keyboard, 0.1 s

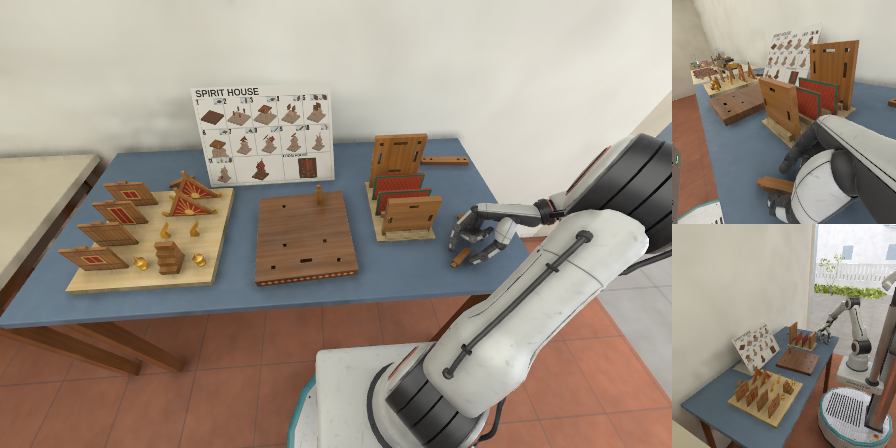R 343 610 396, -50 74 -45, -67 0 74, 16, tips 22 40 176, 22 94 177, 9 61 104, -14 57 93, -30 56 84. Base. Head -4 51. Camera 615, 0 78 63, 100 0 0

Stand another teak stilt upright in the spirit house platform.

> f1 z4
